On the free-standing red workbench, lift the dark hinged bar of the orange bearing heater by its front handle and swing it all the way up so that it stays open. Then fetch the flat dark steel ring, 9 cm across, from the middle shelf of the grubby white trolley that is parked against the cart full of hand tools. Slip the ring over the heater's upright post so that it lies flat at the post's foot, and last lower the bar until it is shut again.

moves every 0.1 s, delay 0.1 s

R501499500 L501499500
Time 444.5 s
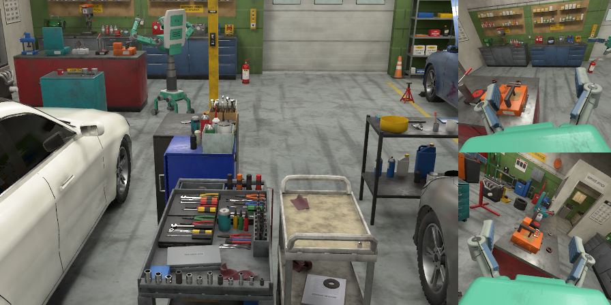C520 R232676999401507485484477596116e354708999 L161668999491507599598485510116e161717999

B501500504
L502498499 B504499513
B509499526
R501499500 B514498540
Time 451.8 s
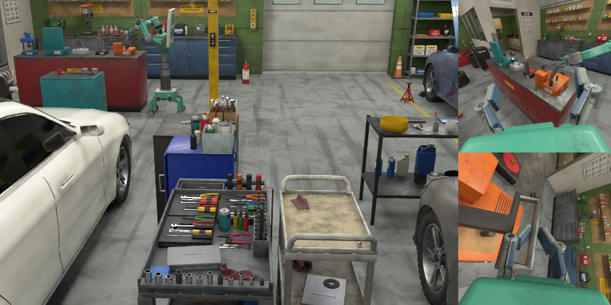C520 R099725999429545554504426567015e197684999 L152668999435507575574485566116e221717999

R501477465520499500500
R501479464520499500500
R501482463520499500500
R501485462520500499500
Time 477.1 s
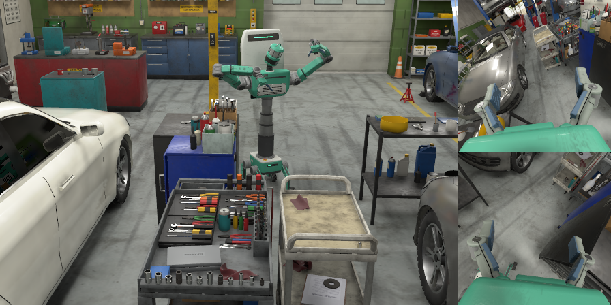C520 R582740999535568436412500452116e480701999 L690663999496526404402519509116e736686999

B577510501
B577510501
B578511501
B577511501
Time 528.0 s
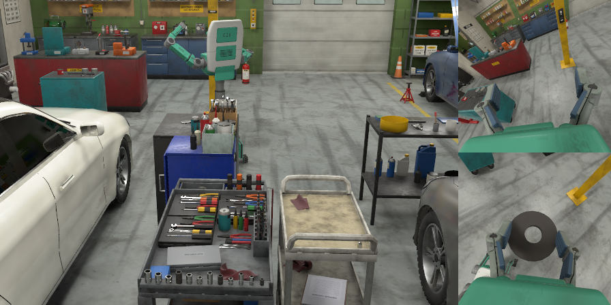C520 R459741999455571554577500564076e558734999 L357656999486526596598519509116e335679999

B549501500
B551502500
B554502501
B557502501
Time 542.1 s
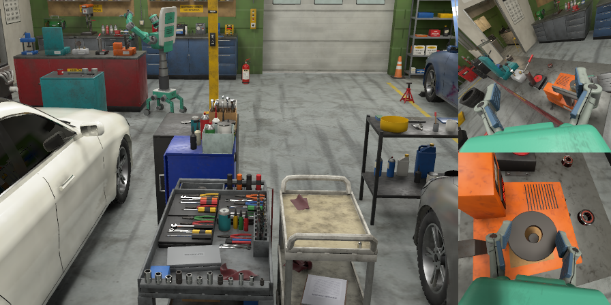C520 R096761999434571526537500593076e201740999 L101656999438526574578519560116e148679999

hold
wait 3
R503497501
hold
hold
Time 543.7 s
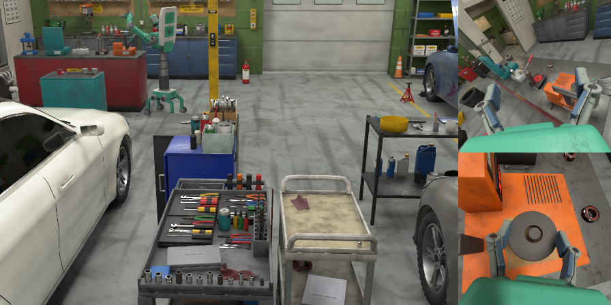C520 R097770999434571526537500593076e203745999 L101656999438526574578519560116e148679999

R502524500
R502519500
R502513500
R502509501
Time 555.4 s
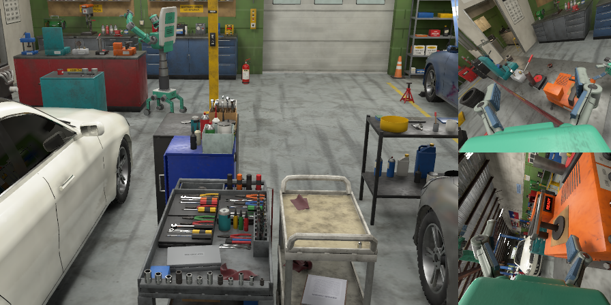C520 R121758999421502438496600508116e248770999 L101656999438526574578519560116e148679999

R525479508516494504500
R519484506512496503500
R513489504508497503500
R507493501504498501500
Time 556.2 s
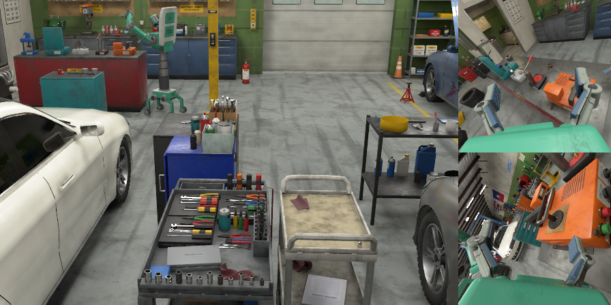C520 R131750999426513434489595531116e254762999 L101656999438526574578519560116e148679999

hold
hold
R500498497
hold
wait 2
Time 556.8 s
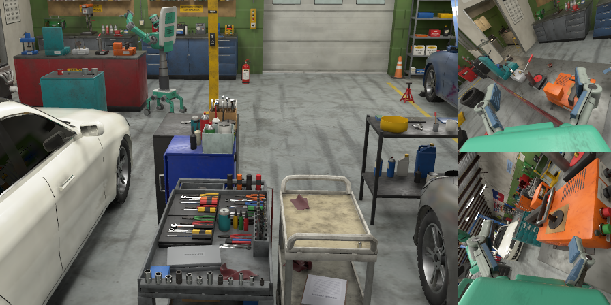C520 R131750999426513434489595531116e254762999 L101656999438526574578519560116e148679999

hold
hold
hold
hold
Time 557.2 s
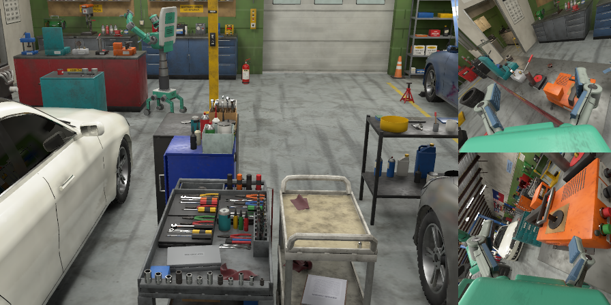C520 R131750999426513434489595531116e254762999 L101656999438526574578519560116e148679999

hold
hold
hold
hold
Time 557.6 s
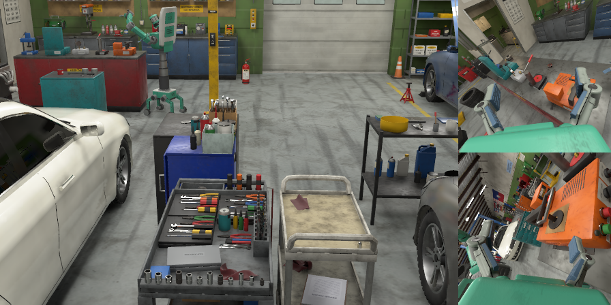C520 R131750999426513434489595531116e254762999 L101656999438526574578519560116e148679999

done
